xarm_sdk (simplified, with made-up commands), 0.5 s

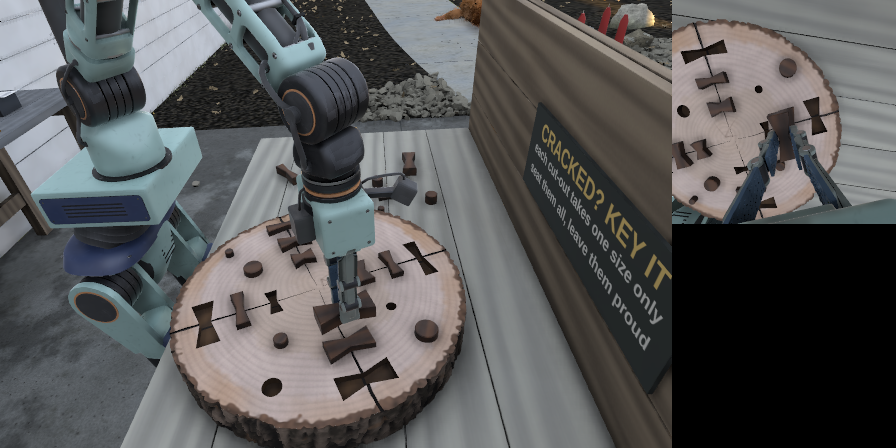R 455 -320 149, 0 2 -100, 40 -92 -1, 21. Base. Camera 501 -721 574, -9 80 -59, 100 5 -8
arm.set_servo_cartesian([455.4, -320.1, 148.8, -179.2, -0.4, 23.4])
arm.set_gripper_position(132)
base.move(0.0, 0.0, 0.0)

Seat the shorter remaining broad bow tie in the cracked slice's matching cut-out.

arm.set_servo_cartesian([476.7, -384.2, 113.5, -179.5, -0.5, 25.2])
arm.set_gripper_position(0)
base.move(-0.1, 0.0, 0.0)
